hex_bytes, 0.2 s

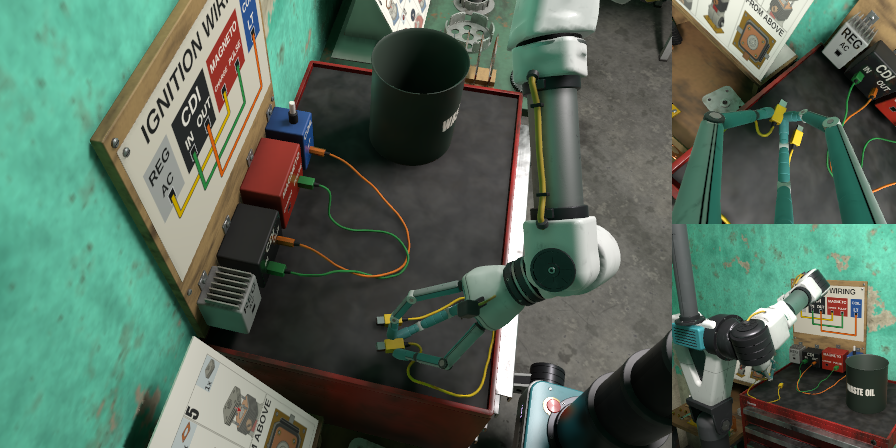R 80 803 333, -69 72 -4, -6 0 100, 8, tips 0 -24 199, 5 2 200, -3 1 199. Camera 857, -1 83 55, 100 1 0

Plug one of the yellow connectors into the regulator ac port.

9B089A93270E7F08D8E6D800800800800800800800800800
